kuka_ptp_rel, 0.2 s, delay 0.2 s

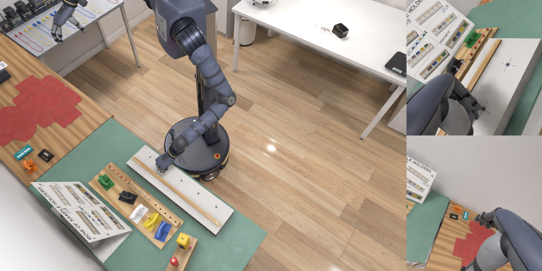R joints 100 35 -69 110 -106 96 -119, 512 -90 624, 0 0 -100, 98 17 0, 96, tips 15 -12 123, 21 106 124, 4 106 125, -13 107 122, -28 104 102. L joints -23 26 14 93 46 -41 -27, 364 413 74, 1 0 -100, -99 12 0, 0, tips 21 -44 80, 17 -48 125, 6 -44 74, -10 -40 66, -22 -38 60. Torso joints 941. Base. Camera 471 1151 1444, -23 -50 -84, -88 47 -3

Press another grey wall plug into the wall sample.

L: PTP_REL {A1 -0.88, A2 0.78, A3 0.81, A4 1.26, A5 0.71, A6 -0.73, A7 0.35}
